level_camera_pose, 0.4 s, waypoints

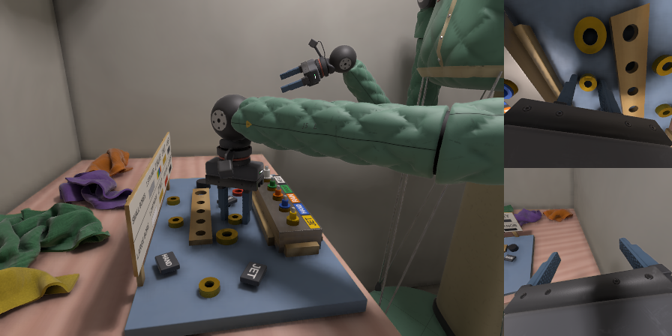R 115 23 1061, -91 37 18, 5 -34 94, 110. L -32 286 548, 1 100 0, -94 1 35, 39. Camera 322, 0 31 95, 100 -1 0
R529506515409537518505466594110 L492572387501600500406501535039

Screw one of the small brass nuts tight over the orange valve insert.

L492571387500600500406500534023
